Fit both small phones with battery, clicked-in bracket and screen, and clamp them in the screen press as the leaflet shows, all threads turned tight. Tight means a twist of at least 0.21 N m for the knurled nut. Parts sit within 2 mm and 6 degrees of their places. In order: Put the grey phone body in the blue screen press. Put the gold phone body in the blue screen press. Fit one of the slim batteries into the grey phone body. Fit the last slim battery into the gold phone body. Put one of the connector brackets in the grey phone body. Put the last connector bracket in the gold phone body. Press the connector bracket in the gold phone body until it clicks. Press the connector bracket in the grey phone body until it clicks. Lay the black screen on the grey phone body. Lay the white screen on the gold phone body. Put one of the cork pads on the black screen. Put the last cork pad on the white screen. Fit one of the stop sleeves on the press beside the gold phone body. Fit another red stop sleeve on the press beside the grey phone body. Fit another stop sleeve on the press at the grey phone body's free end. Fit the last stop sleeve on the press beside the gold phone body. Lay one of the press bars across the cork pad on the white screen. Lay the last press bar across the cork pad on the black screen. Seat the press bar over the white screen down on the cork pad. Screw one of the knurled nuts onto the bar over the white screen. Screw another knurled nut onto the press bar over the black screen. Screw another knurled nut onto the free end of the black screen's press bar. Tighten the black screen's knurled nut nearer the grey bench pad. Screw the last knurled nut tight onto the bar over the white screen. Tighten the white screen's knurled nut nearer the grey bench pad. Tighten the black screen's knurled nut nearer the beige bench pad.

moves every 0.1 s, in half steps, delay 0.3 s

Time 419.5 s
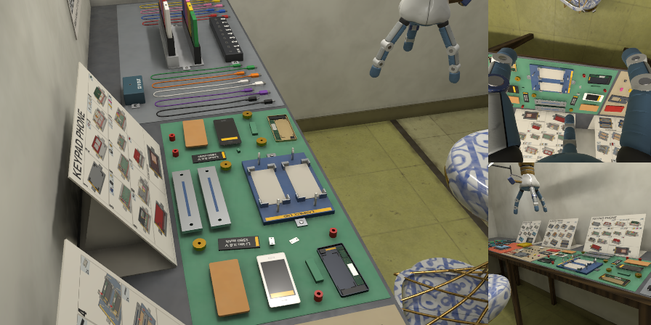C538 R579606465499600499485499401142t500418647i571541647m429541647e659545481

hold
B502500502
B507499506
B514497512
B521496518
B527495524
B532495529
B537494533
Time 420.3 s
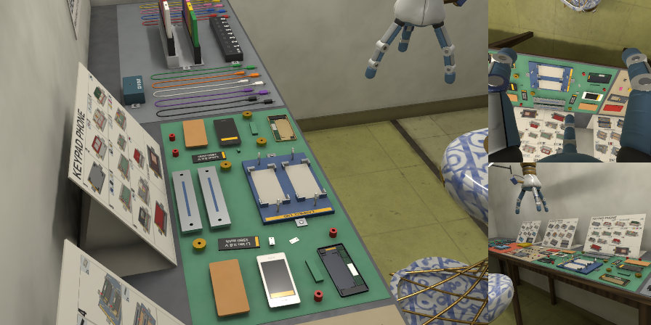C538 R574605464499600499488499401142t500418647i571541647m429541647e653545483

B541493536
B544493538
B545493540
B545493540
B545493539
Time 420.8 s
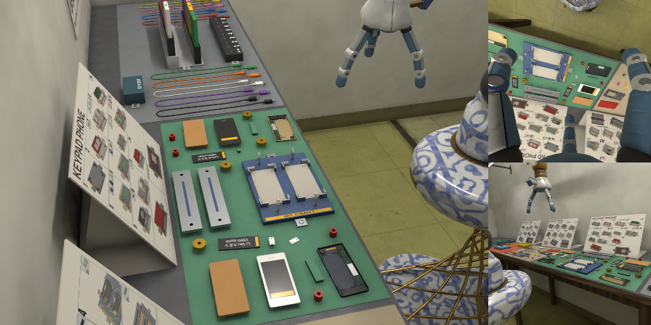C538 R556606457499600499501499400142t500418647i571541647m429541647e633545486

B544493538
B540494536
B536494533
B532495528
B527496523
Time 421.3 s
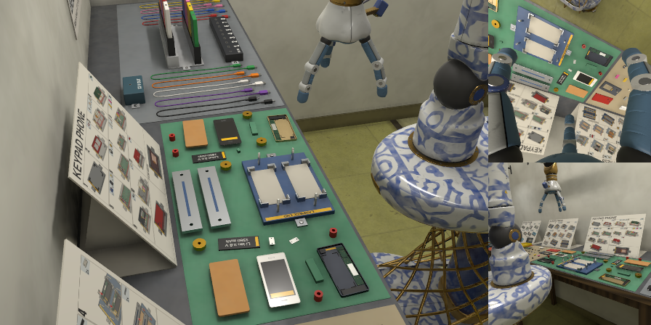C538 R537606446500600499516499401142t500418647i571541647m429541647e608545485

B521496518
B514497512
B507499506
hold
hold
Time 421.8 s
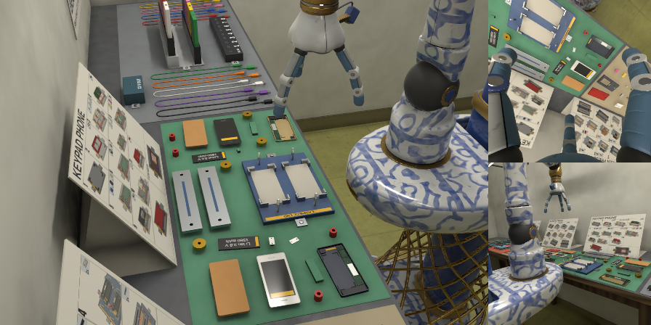C538 R527606438500600499524499403142t500418647i571541647m429541647e595545484

hold
hold
hold
R502502499500502500500
R506518491500512500500t500506500i495497500m505497500
R511538481500526500500t500512500i490494500m510494500
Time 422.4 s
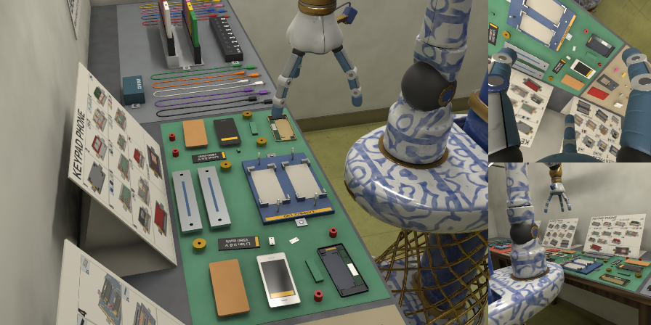C538 R527606438500600499525499403142t500418647i571541647m429541647e595545484

R515558469500540500500t500511500i490494500m510494500
R520574461500550500500t500509499i491495499m509495499
R524584456500558500500t500506500i491495500m509495500
R526592452500564500500t500505500i490495500m510495500
R526596452499566503500t500506500i490494500m510494500
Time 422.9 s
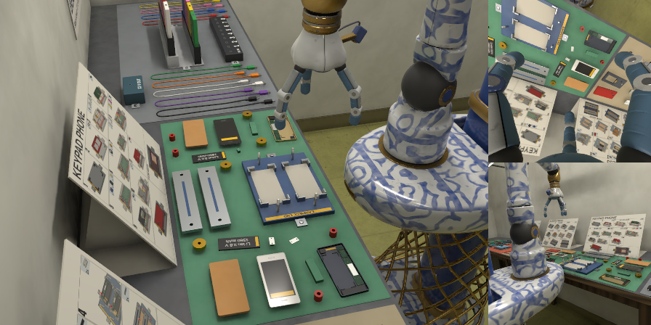C538 R530616433500600500501500400124t500430647i560535647m440535647e593545482

R526598452499568503500t500507500i491494500m509495500
R526596452498566501500t500508500i496498500m504498500
R524596453497566499500t500508500i497498500m503498500
R522598457498566501500t500505500i499500500m500499500
R521598460498564501500t500503500i489493499m511493499
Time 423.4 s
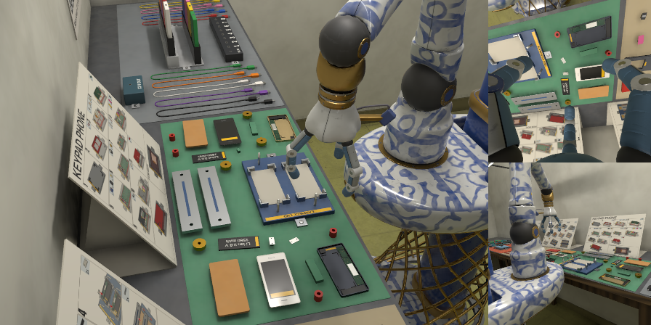C538 R537642419499600501442500419096t500440647i547527647m453527647e584547474

R517590467498556501500t500499500i499499500m501499500
R512578478498546501500t500503500
R507560486497526499500
R505540492
R502522499
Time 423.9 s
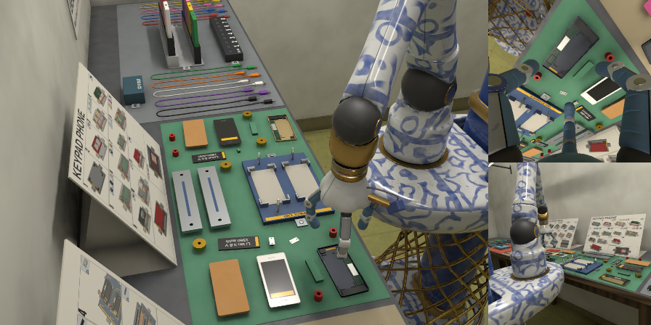C538 R543669408500600501407500464083t500446647i541523647m459523647e574553459

hold
hold
hold
R497510499501502502500
R493522500
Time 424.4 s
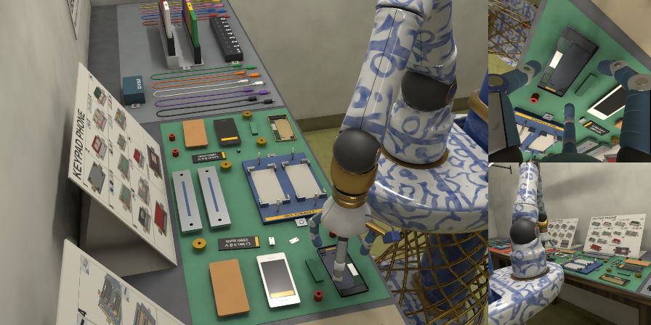C538 R543677407500600500404500471086t500449647i544525647m456525647e571555455

R494528499
R498526501
R501522502
R500514500
R500506500
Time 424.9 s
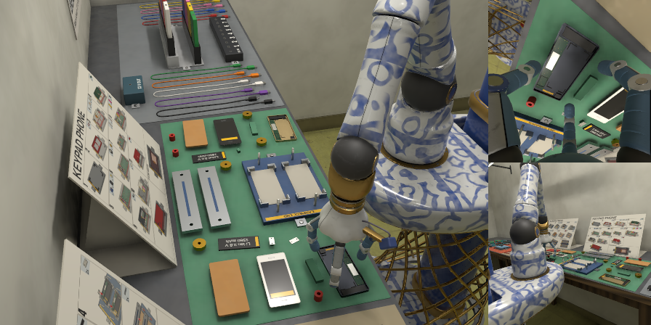C538 R542682407500600501404500472086t500449647i544525647m456525647e569558452

R500502500
hold
hold
Rt500503500i498499500m502499500
Rt500508500i493496500m507496500
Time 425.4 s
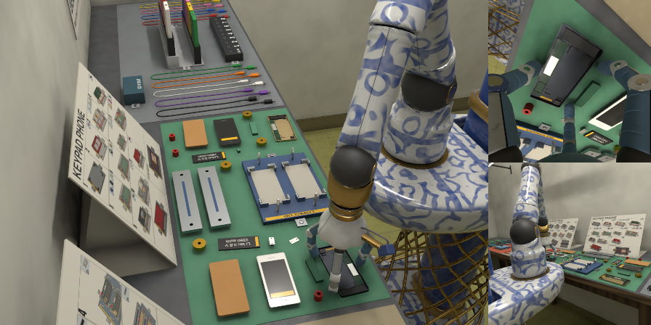C538 R542684407500600500404500472086t500449647i544525647m456525647e568559451

Rt500512500i490494500m510494500
Rt500512500i490494500m511494500
Rt500511500i490494500m510494500
Rt500503499i495498499m504498499
Rt500504498i496497498m504497498
hold
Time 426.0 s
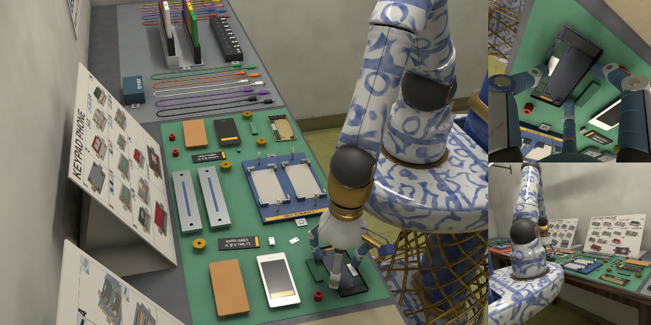C538 R543684407500600500404500472062t500461647i533520647m467520647e568558451

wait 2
R500498500
R500496500
R500492500
R500488500
R499476503500504500500
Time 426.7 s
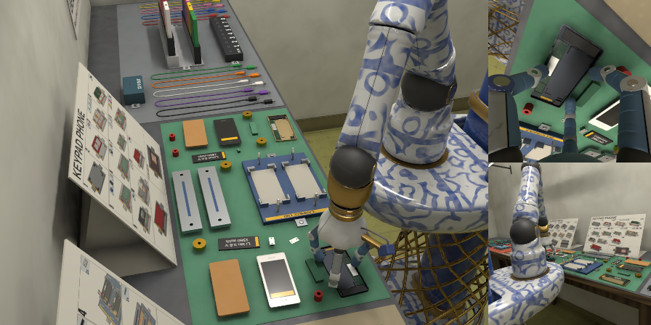C538 R542684407500600500404500472059t500460646i531519646m469519646e568558451

R497460509500512500500
R489448524500536500500
R480444539500560500500
R475456552500578500500
R475470560500590500500
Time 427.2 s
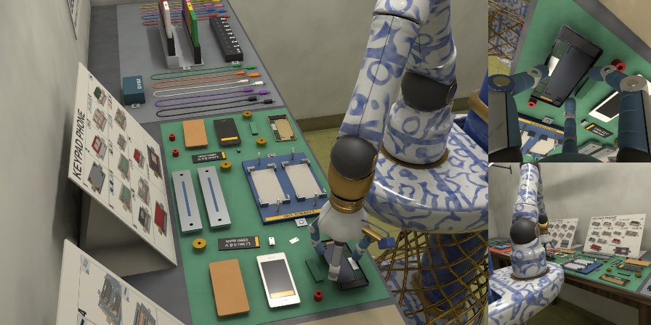C538 R542677408500600500402500480059t500460646i531519646m469519646e572554457

R471482562500596500500
R471492565501596502500
R472496564503594501500
R471498562503594501500
R471498562501596502500
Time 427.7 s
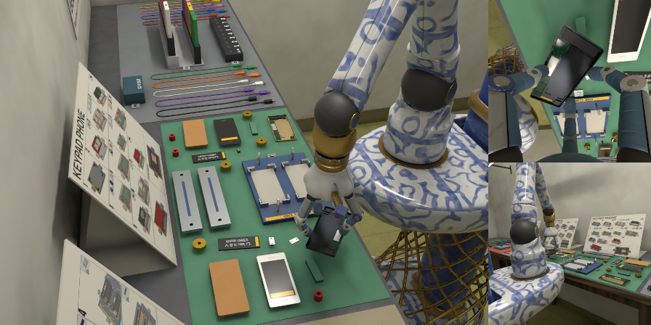C538 R535668424500600499418500558059t500460646i531519646m469519646e578550466

R472500564501596502500
R472500564501594502500
R471500562501596502500
R473498561500596500500
R471498562500596500500
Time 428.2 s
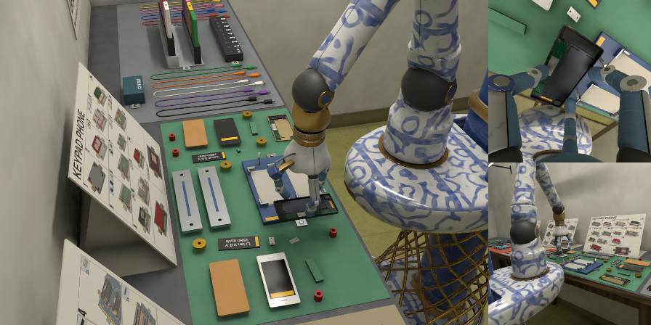C538 R527668442500600500497500600059t500460646i531519646m469519646e578549470

R472502564503594501500
R473506561503592501500
R476516554501582502500
R479528545501568502500
R487536528503542501500
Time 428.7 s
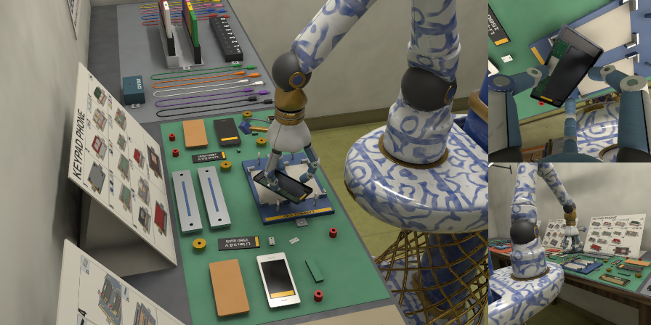C538 R519668459500600500578500563059t500460646i531519646m469519646e575549471

R495534510501518502500
R499520503
R501506502500500500500
hold
hold
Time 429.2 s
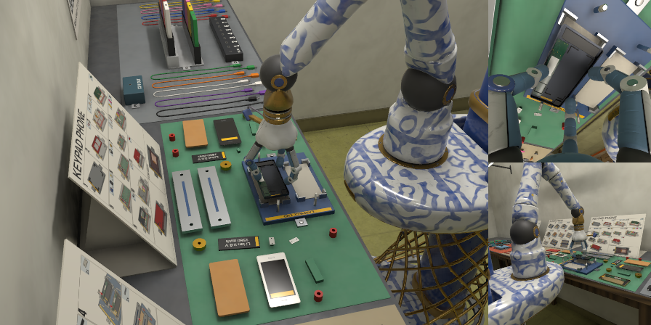C538 R515676467500600500597500523059t500460646i531519646m469519646e568552468

R498500504
R494504509
R494508506500502500500
R498512501
R502514499
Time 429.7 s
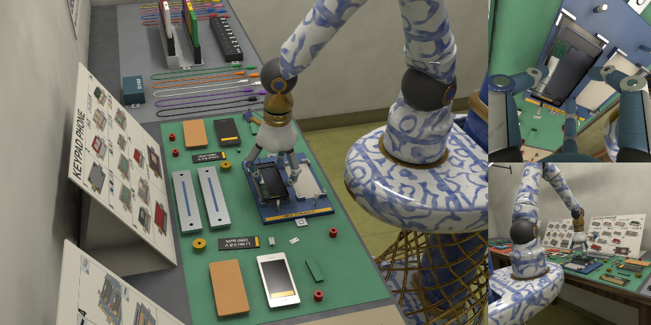C538 R514677468500600500597500523059t500460646i531519646m469519646e567553468

R501514502
R500510500
R500506500
hold
hold
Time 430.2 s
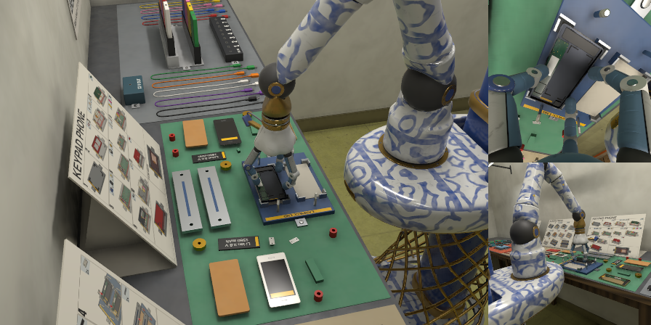C538 R514680469500600500597500523059t500460646i531519646m470519645e564554466

R500500500
hold
Ri499498500
Rt500502500i502499501m498499501
Rt500496500i507502501m493502501
Rt500493500i511504501m489504501
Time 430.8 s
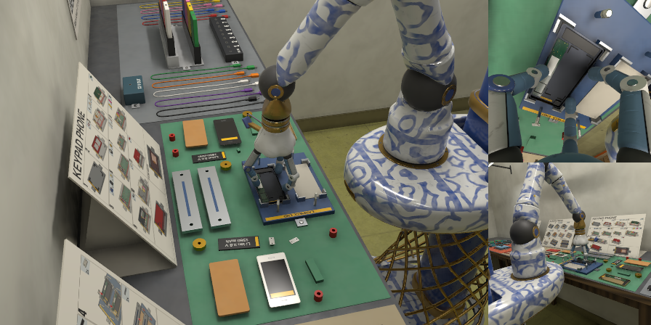C538 R514681469500600500597500523059t500460646i530519646m470519645e564554466

Rt500492500i509505500m491505500
hold
hold
hold
hold
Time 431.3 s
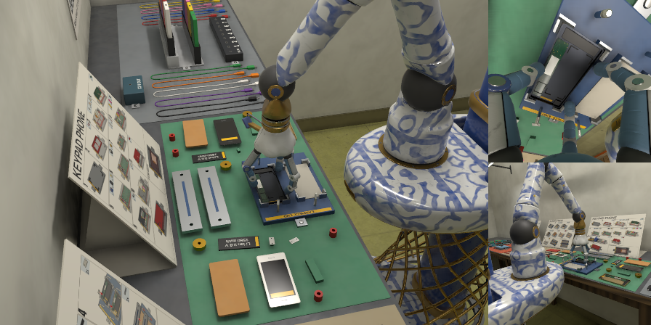C538 R514681469500600500597500523079t500452646i541524646m459524646e564554466

R500498500
R500492500
R501476504
R503462512
R507454536
R510456563
R514472587500502500500
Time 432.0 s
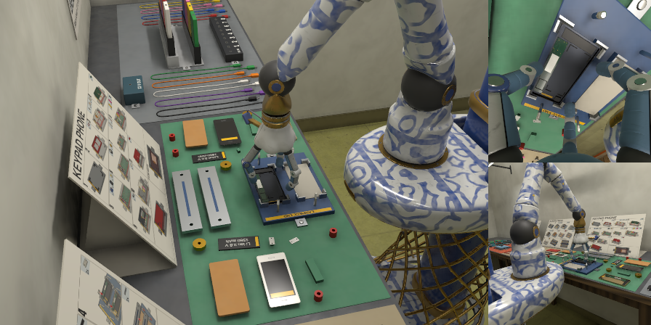C538 R514676470500600500597500523080t500452646i541524646m459524646e568552468

R518488601
R520496607502502499500
R519500609502504499500
R518500608
R517500606502502499500
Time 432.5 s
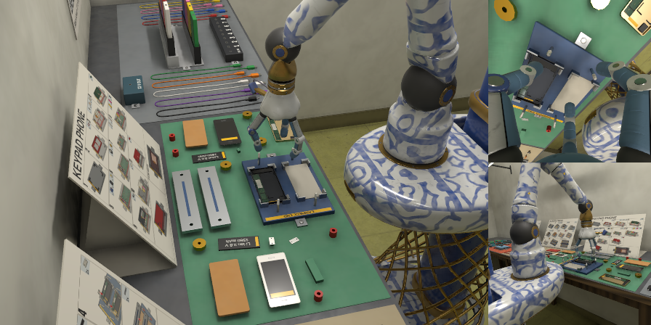C538 R518669494499600500598501521080t500452646i541524646m459524646e574549479

R517504606502502499500
R516510602502502499500
R515524586
R511536564502502499500
R505540537
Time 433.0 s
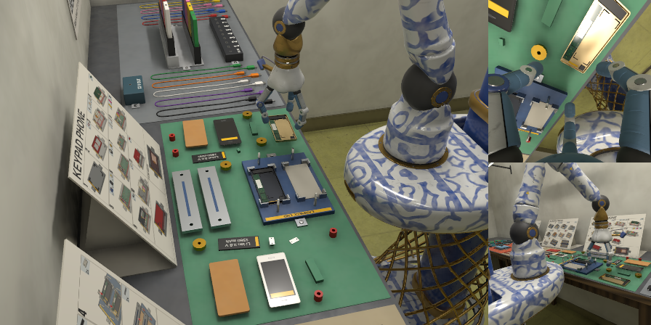C538 R523670524500600499598500519080t500452646i541524646m459524646e567551487

R503534515
R502520503501500502500
R500506500
hold
hold
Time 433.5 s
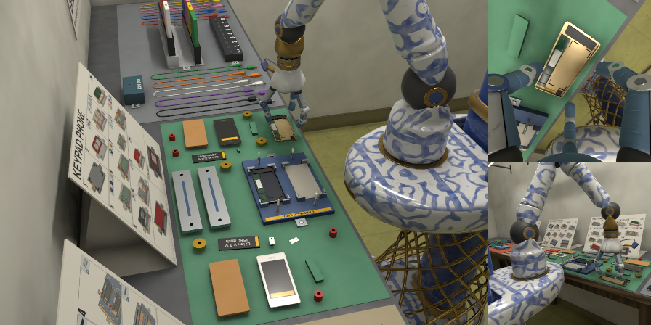C538 R525679533500600500598500518080t500452646i541524646m459524646e558555491

R499508503t500497500i503501500m497501500
R501516504
R501518504
R501518502
R500514500
R499510498
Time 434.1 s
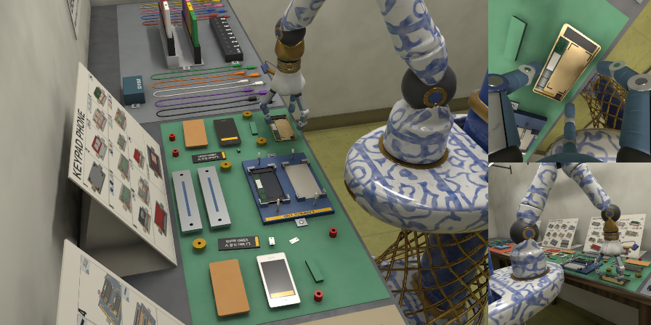C538 R525682534500600500598500518085t500449646i544525646m457525646e555556493

hold
hold
hold
Rt500506500i495497500m505497500
Rt500511500i490495500m510494500
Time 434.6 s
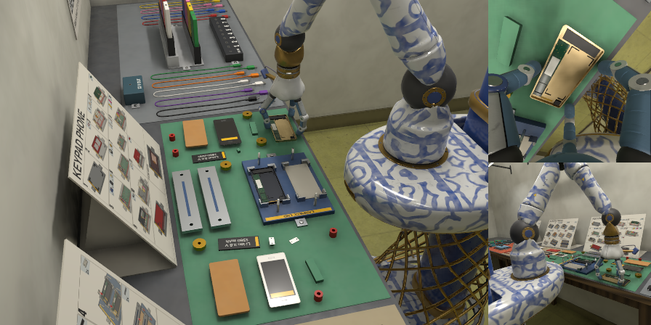C538 R525684534500600500598500518086t500449646i544525646m456525646e554558493

Rt500512500i489494500m511494500
Rt500512500i490494500m510494500
Rt500502500i497498500m503499500
Rt500504499i495497499m505497499
hold
Ri496497499
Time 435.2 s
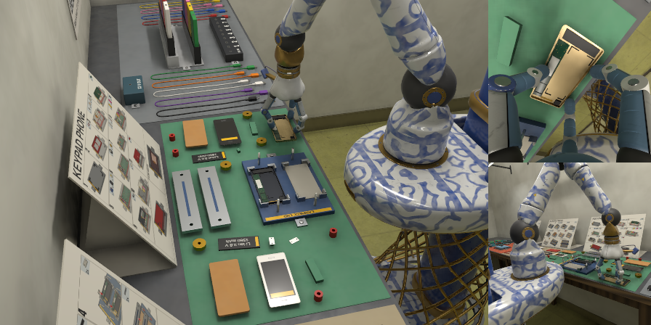C538 R525684534500600500598500518062t500461647i533520647m467520647e554557493

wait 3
R500496500
R500494500
R500490500t500506499i497497499m504496499
R501478497t500504500i497498500
R502462492t500500501i500500501m500500501
R505450475t500500501i500500501m500500501
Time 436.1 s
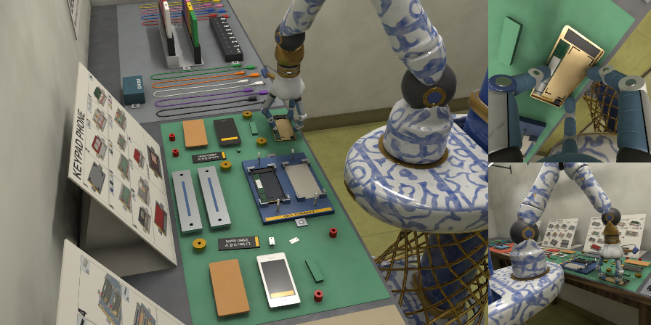C538 R525684534500600500598500518053t500464646i529517646m471517646e555557493

R504454466t500499501i501500501m498501501
R503476479t500502500i498499500m501499500
Rt500501500i501500500m499500500
Ri501500500
R500492500
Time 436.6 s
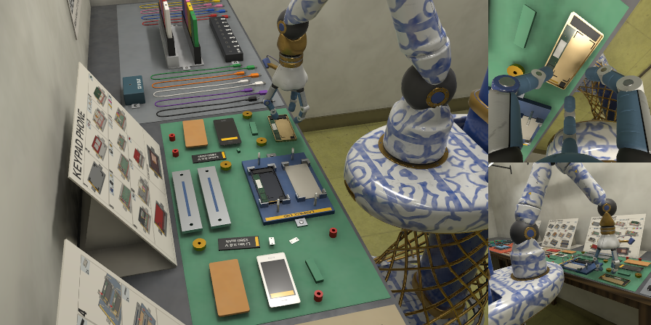C538 R526673529499600500598501518051t500466647i528516646m472516646e565552488

R500472500
R500452500
R500432500
R500420500500500500500
R498420501
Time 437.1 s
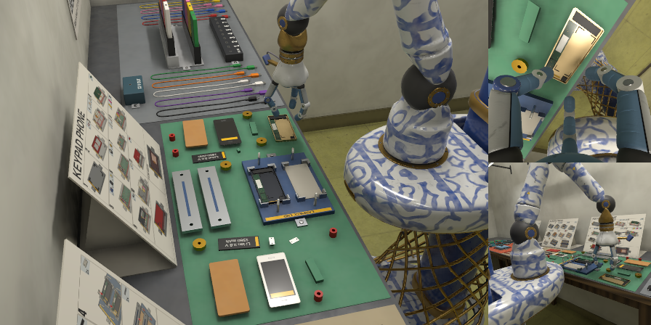C538 R526669529500600500598500518050t500467647i529516646m471516646e570550488

R498430501
R498448501
R499466498
R499482498
hold
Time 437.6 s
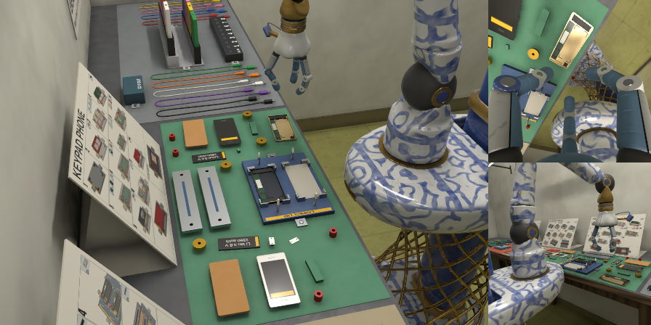C538 R526649529499600500598501518051t500467647i529516646m471516646e586546490

hold
R501518504t500499500i501501500m499501500
R499538510t500493500i506504500m494504500
R499554513500502500500t500488500i511506500m490506500
R497566514t500484500i514508500m486508500
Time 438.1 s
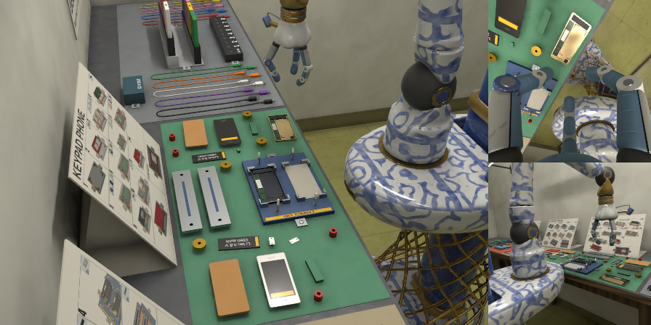C538 R526646529500600500598500518051t500467647i529516646m471516646e586546490

R498580516
R498586516500502500500
R500578512
R500564507
R502550503
